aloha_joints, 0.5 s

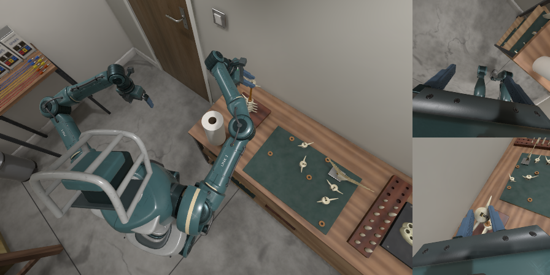R joints 105 17 -99 56 -122 111 104, 626 -276 275, 18 -72 -67, -97 -24 -1, 33. L joints 118 50 -98 106 111 -98 57, 418 214 252, 0 0 -100, 0 -100 0, 110. Torso joints 250. Base. Camera 63 -352 1032, 31 24 -92, 30 -94 -14
[2.067, 0.866, -1.710, 1.856, 1.946, -1.712, 0.994, 1.00, 1.836, 0.292, -1.726, 0.981, -2.123, 1.938, 1.819, 0.30, 0.250, 0.000, 0.000, 0.000]

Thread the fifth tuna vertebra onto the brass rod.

[2.067, 0.866, -1.709, 1.856, 1.946, -1.712, 0.995, 1.00, 1.687, 0.324, -1.756, 1.057, -2.162, 1.857, 1.961, 0.25, 0.250, 0.000, 0.000, 0.000]
